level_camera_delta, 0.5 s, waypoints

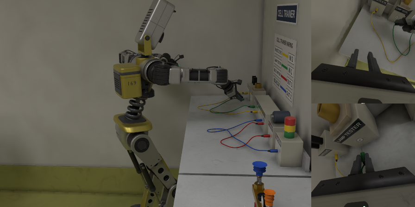R 506 547 1964, 68 68 29, -13 50 -86, 12. L 198 448 2167, 72 69 2, 2 0 -100, 28. Base. Camera 600, -1 27 96, 100 5 0

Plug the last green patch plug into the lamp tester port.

R525499497500501499488 L500500500 B500500500
